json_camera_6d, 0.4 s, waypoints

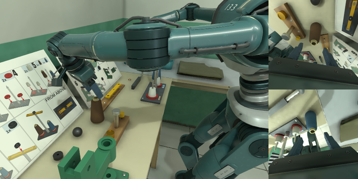R 142 -192 1055, 36 91 19, 52 -37 77, 70. L -152 7 653, 31 67 68, -68 -34 65, 67. Base. Camera 445, 3 -89 -45
{"right": {"position": [0.142, -0.192, 1.055], "rotation": [-0.770, 0.178, 0.613, 0.524, -0.372, 0.766], "gripper": 0.070}, "left": {"position": [-0.152, 0.007, 0.653], "rotation": [-0.663, 0.662, -0.350, -0.683, -0.342, 0.646], "gripper": 0.067}, "base": [0.000, 0.000, 0.000]}

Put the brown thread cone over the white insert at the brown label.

{"right": {"position": [0.141, -0.192, 1.054], "rotation": [-0.769, 0.178, 0.613, 0.524, -0.372, 0.766], "gripper": 0.070}, "left": {"position": [-0.152, 0.051, 0.676], "rotation": [-0.669, 0.655, -0.352, -0.682, -0.353, 0.641], "gripper": 0.061}, "base": [0.000, 0.000, 0.000]}
